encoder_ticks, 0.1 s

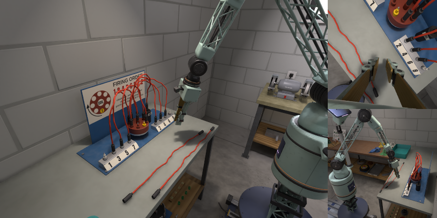R joints -24 35 123 -14 9 -11, 679 275 129, 22 6 -97, 73 -67 13, 27. Torso joints 143. Base. Camera 249 1042 661, 51 -73 -47, -81 -58 2
1776,2446,3448,1894,2149,1922,27,143,0,0,2048

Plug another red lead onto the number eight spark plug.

1747,2473,3385,1829,2319,1934,27,143,0,0,2048
